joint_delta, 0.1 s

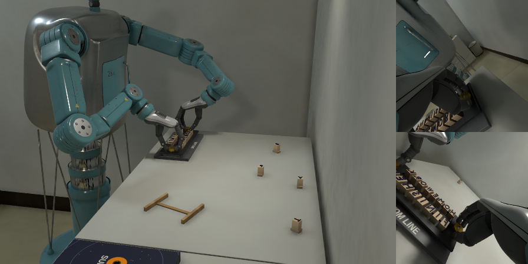R joints 33 38 -70 136 -8 -89 70, 382 -110 44, 16 2 -99, 98 8 16, 20, tips 15 29 124, 24 65 125, 6 64 125. L joints 81 19 -97 73 116 -99 -124, 387 117 43, -17 -1 -99, 99 3 -17, 18, tips 16 -31 123, 24 -63 125, 7 -65 125. Torso joints 266. Base. Camera 762 -1433 564, -20 93 -32, 98 21 0

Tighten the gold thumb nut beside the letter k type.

R476391510456410328571485t503516495i499493498m500495498 L515430467474451432385485t494485495i499505499m499510496 B500500500
